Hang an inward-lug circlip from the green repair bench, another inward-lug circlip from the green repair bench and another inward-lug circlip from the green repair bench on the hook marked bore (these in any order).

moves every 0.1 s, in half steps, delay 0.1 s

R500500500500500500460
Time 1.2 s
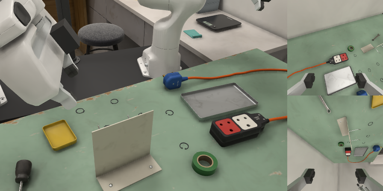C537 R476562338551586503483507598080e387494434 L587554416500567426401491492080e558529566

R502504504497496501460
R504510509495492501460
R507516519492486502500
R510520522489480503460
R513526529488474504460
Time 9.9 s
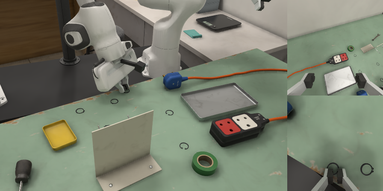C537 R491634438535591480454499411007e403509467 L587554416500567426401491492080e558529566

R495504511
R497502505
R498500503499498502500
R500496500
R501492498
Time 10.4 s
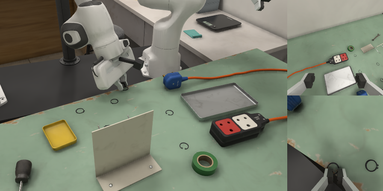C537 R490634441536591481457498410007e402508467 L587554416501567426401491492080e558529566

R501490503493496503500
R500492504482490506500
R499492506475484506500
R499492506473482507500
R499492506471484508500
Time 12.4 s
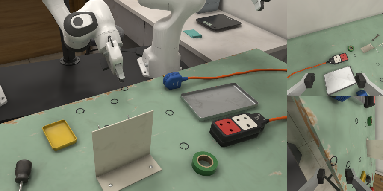C537 R488629446537567435508428431039e377536505 L587554416500567426401491492080e558529566

R498502508471482508500
R497500505476486509500
R497500505480488506500
R501500503486490503500
R499502502492494502500
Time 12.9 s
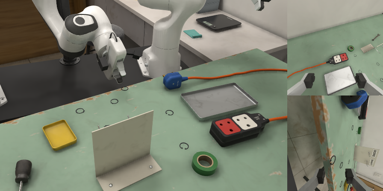C537 R488629447543553427523415453039e371546511 L587554416500567426401491492080e558529566

R500502500495498501500
hold
hold
hold
R501502498507496504500
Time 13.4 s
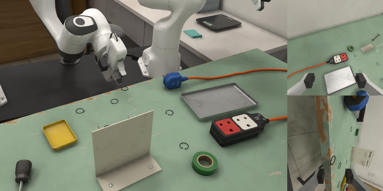C537 R488630447544550425526413457039e370549512 L587554416500567426401491492080e558529566

R504504493513492510500
R506508487519490514500
R506512487523488516500
R505512484524486519500
R508512484525484520500
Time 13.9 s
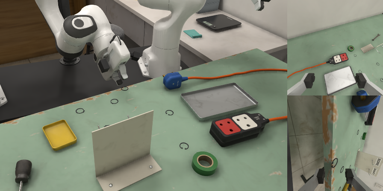C537 R489631445544563436537423449039e379537505 L587554416501567426401492491080e558529566

R507512485525486517500
R506514487522488513500
R504518493517492510500
R504518493512496507500
R501514498
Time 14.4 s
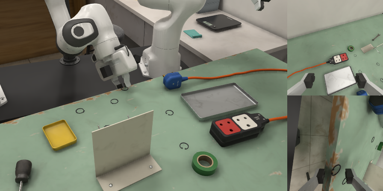C537 R490635442540580455554440441039e395520488 L587554416501567426401492491080e558529566

R500510500502498501500
R499506502
R500504500
R496502502
R494502506
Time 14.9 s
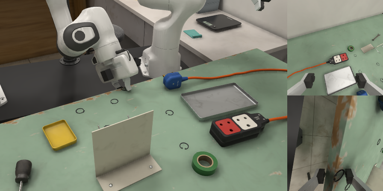C537 R491638442539582458556443440039e398520486 L587554416501567426401491491080e558529566

R493502508
R494502506
R496502502
hold
R500498500
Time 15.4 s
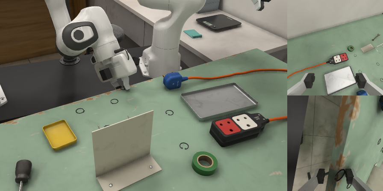C537 R489638443539582458556442440040e397520486 L587554416500567426401491492080e558529566

R498494499
R498488499495504497500
R500486500489508491500
R500486504482510487500
R498484503477514484500
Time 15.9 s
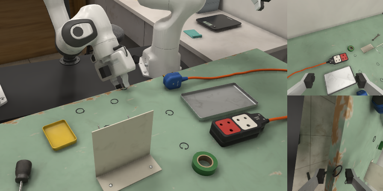C537 R489635443541578452551437441039e393521490 L587554416500567426401491492080e558529566

R498484508475514480500
R498486508473514479500
R499488506475514483500
R499490506479512485500
R500492504484508488500
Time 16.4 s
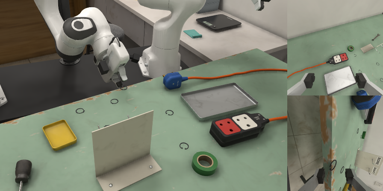C537 R489632444544558431532418452039e377541508 L587554416500567426401491492080e558529566

R498494503488504493500
R499498502493502496500
hold
hold
hold
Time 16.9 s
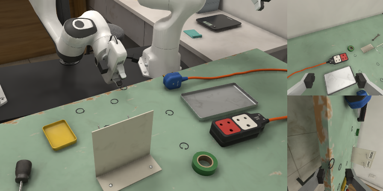C537 R488631445545550426526413457039e371550512 L587554416500567426401491492080e558529566

hold
Re496510502
Re491518506
Re490520505
R502502497
R505506491
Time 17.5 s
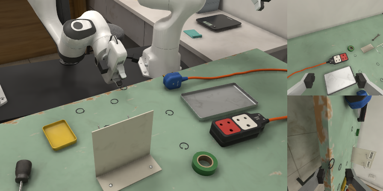C537 R488631445545550426526413457039e370553513 L587554416500567426401491492080e558529566

R507506488
R505506489
hold
R501502498
R500500500500502500460
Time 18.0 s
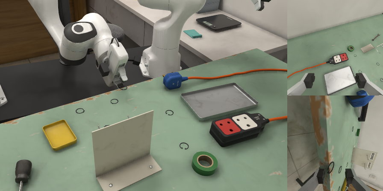C537 R489632443545550426526413457039e372554513 L587554416501567426401491492080e558529566

hold
R500500500500500500500e496510502
Re496512502
hold
hold
